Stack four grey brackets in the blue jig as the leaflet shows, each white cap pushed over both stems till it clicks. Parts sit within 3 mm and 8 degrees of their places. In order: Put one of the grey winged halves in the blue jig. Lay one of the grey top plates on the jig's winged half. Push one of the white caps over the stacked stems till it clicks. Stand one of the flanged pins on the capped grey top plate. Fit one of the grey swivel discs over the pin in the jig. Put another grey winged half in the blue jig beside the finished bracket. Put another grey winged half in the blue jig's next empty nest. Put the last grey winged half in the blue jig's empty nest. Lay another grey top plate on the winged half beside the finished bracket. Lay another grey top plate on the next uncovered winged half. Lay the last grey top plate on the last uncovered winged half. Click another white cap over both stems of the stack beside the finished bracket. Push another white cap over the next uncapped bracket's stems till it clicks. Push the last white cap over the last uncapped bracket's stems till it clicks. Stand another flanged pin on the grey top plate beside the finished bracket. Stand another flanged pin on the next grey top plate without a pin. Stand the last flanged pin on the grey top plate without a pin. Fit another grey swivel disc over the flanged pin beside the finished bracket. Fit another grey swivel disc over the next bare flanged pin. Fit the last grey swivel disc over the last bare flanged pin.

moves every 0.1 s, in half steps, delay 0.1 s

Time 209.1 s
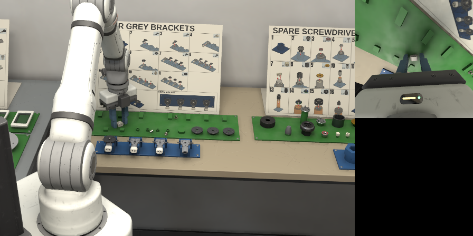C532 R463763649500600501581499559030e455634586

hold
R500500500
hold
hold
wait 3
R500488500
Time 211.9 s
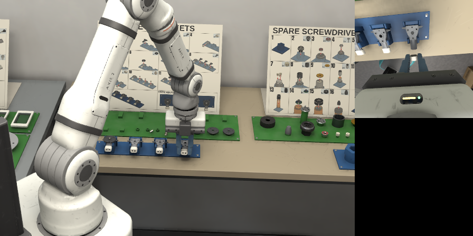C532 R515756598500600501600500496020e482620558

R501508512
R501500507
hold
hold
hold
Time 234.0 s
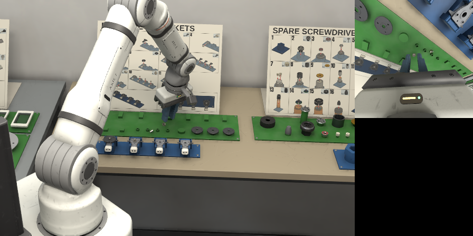C532 R502755646485597521420501440018e480631575

R495530507500506500500
R495534507
R495526507
R495518504
hold
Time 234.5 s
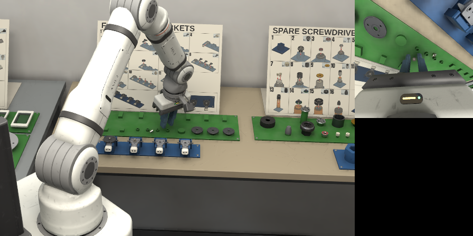C532 R501762647486597521419501442018e481635579

R500502500
hold
R500500500500502500482
hold
hold
hold
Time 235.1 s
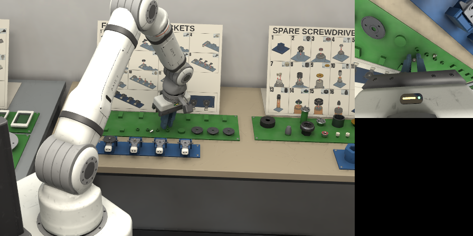C532 R501762647486597522418501443006e481635579

hold
hold
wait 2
R500488500
R500478500
R500470500502496499500
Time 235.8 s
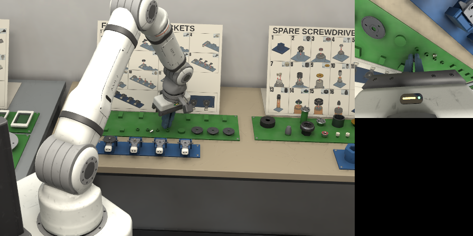C532 R501761647486597522418501443005e480634578

R498468501503488498500
R498474501511464494500
R498482504517440489500
R498488504522422485500
R497488505523414484500
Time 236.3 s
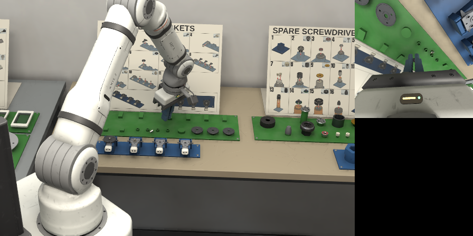C532 R500754648484595525441512420005e479631575

R497490505525412483500
R497492505528414481500
R497496505529414479500
R495498504531414478500
R497500502530414476500
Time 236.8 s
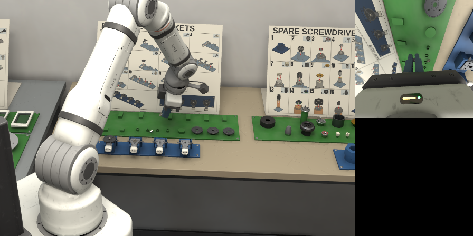C532 R500752649477592533518537409005e481631574

R497500502531416475500
R498498504535416473500
R498500504536418471500
R497500502535418470500
R497500502536418469500
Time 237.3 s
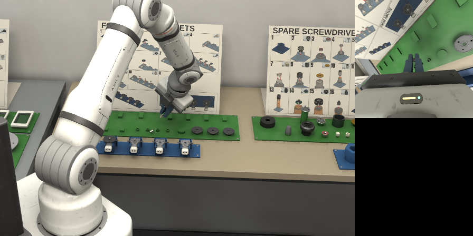C532 R499752650471587540582544463005e484632573

R495500504538420467500
R497502505541422465500
R497502505541424465500
R495502504538428467500
R497508502530444474500
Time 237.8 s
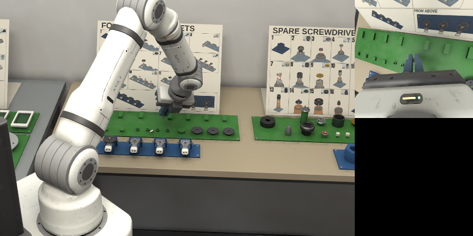C532 R498753651465581548588511546005e486633574

R497514502520464484500
R498522501511482491500
R500528500
R500524500
R500516500
